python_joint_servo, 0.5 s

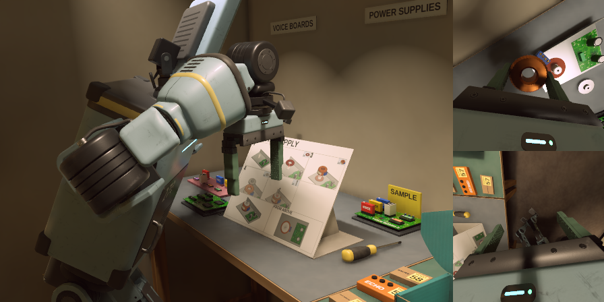R joints 146 72 -86 116 -65 115 -95, 368 -369 298, 0 0 -100, -57 -82 0, 110. L joints 136 102 -104 84 -90 83 159, 356 702 102, 23 -1 -97, -5 -100 0, 69. Torso joints 416. Base. Camera 444 -1173 518, -15 97 -20, 99 15 -5
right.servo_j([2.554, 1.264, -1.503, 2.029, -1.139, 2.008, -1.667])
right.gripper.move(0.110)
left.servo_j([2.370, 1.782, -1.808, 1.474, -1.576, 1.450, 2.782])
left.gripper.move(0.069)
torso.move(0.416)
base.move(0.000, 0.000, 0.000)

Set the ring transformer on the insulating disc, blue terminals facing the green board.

right.servo_j([2.556, 1.266, -1.501, 2.030, -1.138, 2.009, -1.666])
left.servo_j([2.363, 1.720, -1.877, 1.704, -1.532, 1.391, 2.771])
left.gripper.move(0.056)
